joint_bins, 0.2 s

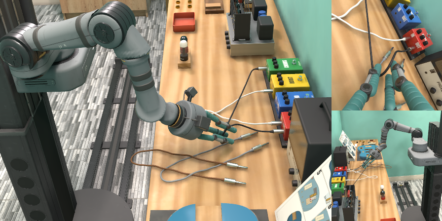R joints 96 -78 64 106 -36 -53 114, 588 -163 45, 71 34 -61, 56 25 79, 24. Torso joints 799. Base. Camera 497 -1173 884, -7 80 -59, 100 4 -6

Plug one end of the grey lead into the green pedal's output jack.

129 129 116 137 123 131 131 48 128 128 128 128
